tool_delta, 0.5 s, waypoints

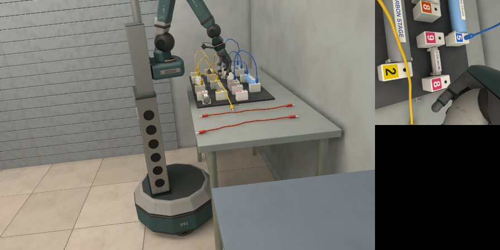R 160 394 1595, -20 86 -47, 76 44 48, 13, tips 15 27 125, 15 67 125, 7 43 74. Base. Camera 1371, -4 39 92, 100 10 0

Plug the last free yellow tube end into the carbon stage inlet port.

R448530623483504568499t500500500i500500500m500500500
